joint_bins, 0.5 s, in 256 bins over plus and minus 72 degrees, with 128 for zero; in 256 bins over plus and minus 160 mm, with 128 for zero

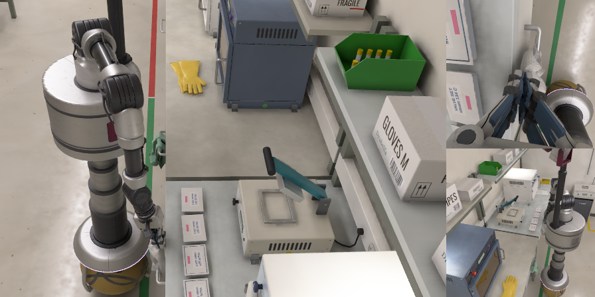R joints 25 82 91 81 15 -50, 474 -138 896, 19 19 -96, -80 -54 -26, 2. Torso joints 363. Camera 1220 -853 2261, -44 60 -67, 76 64 8

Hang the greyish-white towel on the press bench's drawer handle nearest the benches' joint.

130 138 119 129 127 113 0 128
